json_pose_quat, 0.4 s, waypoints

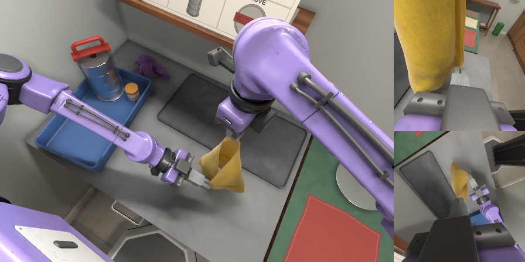R 443 -45 386, 0 0 -100, -98 21 0, 1. L 383 -34 138, 16 -89 -43, -98 -18 1, 2. Base. Camera 219 -79 798, 40 22 -89, 55 -84 4
{"right": {"position": [0.443, -0.045, 0.386], "rotation": [0.001, 0.630, -0.776, 0.001], "gripper": 0.001}, "left": {"position": [0.383, -0.034, 0.138], "rotation": [0.345, 0.650, -0.539, 0.410], "gripper": 0.002}, "base": [0.000, 0.000, 0.000]}

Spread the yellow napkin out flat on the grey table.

{"right": {"rotation": [0.001, 0.627, -0.779, 0.001]}, "left": {"position": [0.384, -0.034, 0.139], "rotation": [0.345, 0.651, -0.538, 0.410], "gripper": 0.000}, "base": [0.000, 0.000, -0.001]}
